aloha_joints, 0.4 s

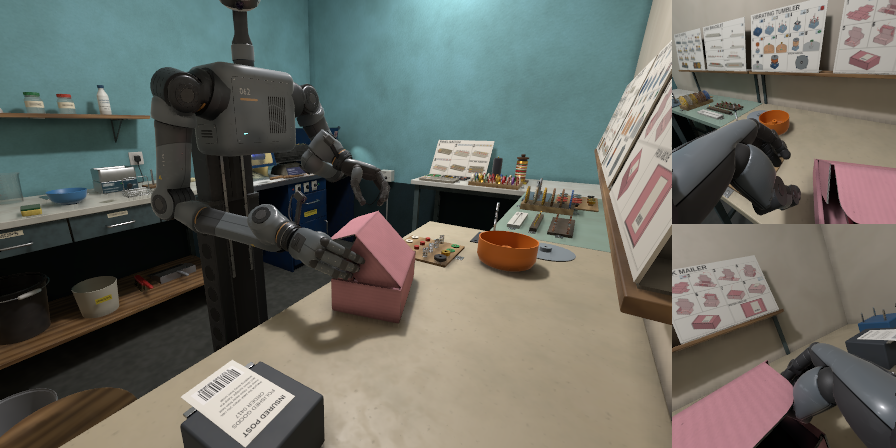R joints -15 8 -17 101 -47 -14 115, 568 -171 939, 69 56 -46, 69 -69 21, 0, tips 19 41 123, 25 60 126, 6 54 125, -13 49 119. L joints 7 34 -56 133 -26 -89 116, 459 75 1009, 45 -36 -82, -72 -69 -8, 37, tips 17 -20 124, 26 -73 124, 6 -73 125, -15 -73 121. Torso joints 745. Base. Camera 902 -670 1204, -58 76 -30, 80 61 -1
[0.114, 0.598, -0.970, 2.319, -0.459, -1.560, 2.024, 0.38, 0.017, -0.020, 0.124, 0.026, -0.073, 0.124, 0.006, -0.073, 0.125, -0.015, -0.073, 0.121, -0.266, 0.138, -0.290, 1.770, -0.821, -0.252, 2.014, 0.00, 0.019, 0.041, 0.123, 0.025, 0.060, 0.126, 0.006, 0.054, 0.125, -0.013, 0.049, 0.119, 0.745, 0.000, 0.000, 0.000]

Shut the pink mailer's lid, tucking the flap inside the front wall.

[0.190, 0.570, -0.898, 2.340, -0.258, -1.621, 1.878, 0.57, 0.017, -0.008, 0.124, 0.027, -0.085, 0.124, 0.006, -0.085, 0.125, -0.016, -0.085, 0.121, -0.258, 0.156, -0.300, 1.762, -0.803, -0.262, 2.013, 0.00, 0.019, 0.057, 0.116, 0.024, 0.045, 0.120, 0.006, 0.047, 0.122, -0.013, 0.050, 0.119, 0.745, 0.000, 0.000, 0.000]
